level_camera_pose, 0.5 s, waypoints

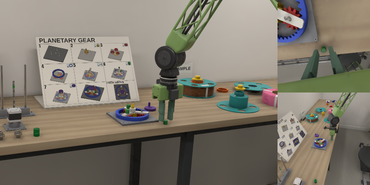R 129 507 1552, 0 100 0, 82 0 57, 30. Base. Camera 521, 1 25 97, 100 -6 0
R532627638500600500582500557030 B500500500

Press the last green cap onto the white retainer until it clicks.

R532630638500600500582500557030
